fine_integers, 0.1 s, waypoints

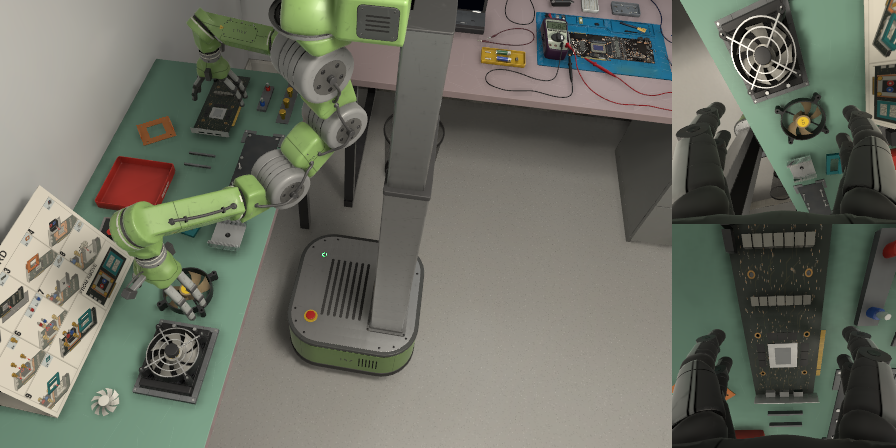R 485 -260 56, 0 0 -100, -100 0 0, 126, tips 18 -74 147, 18 74 147, -18 74 147, -18 -74 147. L 357 474 174, 1 -1 -100, 93 -36 1, 126, tips 18 74 147, 18 -74 147, -18 -74 147, -18 74 147. Base. Camera -107 1013 1295, 10 -57 -82, -98 -18 0
48534,-26014,5597,22150,-22235,-2,12610,1842,-7387,14666,1842,7367,14672,-1842,7367,14673,-1842,-7369,14672,35694,47445,17440,25782,17774,19,12610,1842,7400,14657,1842,-7407,14654,-1842,-7407,14654,-1842,7408,14654,0,0,0

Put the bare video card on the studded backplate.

48499,-26159,5576,22153,-22298,7,12610,1842,-7381,14668,1842,7362,14674,-1842,7362,14674,-1842,-7362,14674,35663,47297,17462,25844,17780,42,12610,1842,7401,14657,1842,-7408,14653,-1842,-7408,14653,-1842,7408,14653,6,22,-2
